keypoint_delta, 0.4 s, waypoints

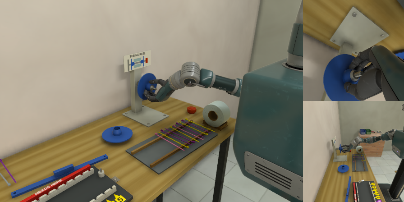R -3 360 971, -73 -3 68, -12 99 -9, 28, tips 15 26 124, 21 69 125, 4 69 125, -12 62 122, -28 64 109. Base. Camera 511, 0 40 92, 100 0 0

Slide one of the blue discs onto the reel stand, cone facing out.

R475501524497513499501485502t503525491i499483495m502489496r500501500l500500500
